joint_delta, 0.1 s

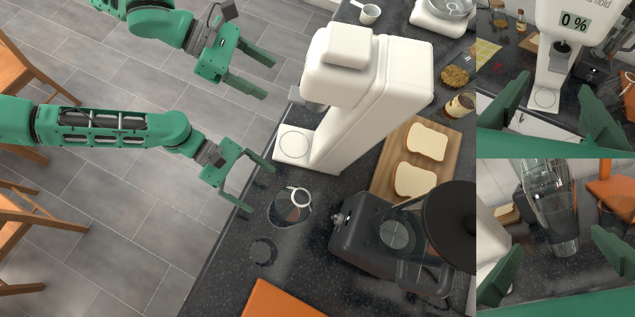R joints -39 -17 80 4 79 42 93, 575 53 101, 95 2 -31, 2 -100 0, 104. L joints -16 -51 53 107 127 64 20, 484 218 274, 87 25 -43, 28 -96 0, 73. Torso joints 567. Base. Camera 606 -99 696, -18 30 -94, 86 52 0

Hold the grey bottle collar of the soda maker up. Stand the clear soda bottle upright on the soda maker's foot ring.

R528573426497491469517500 L522546498450523479491487 B500500500
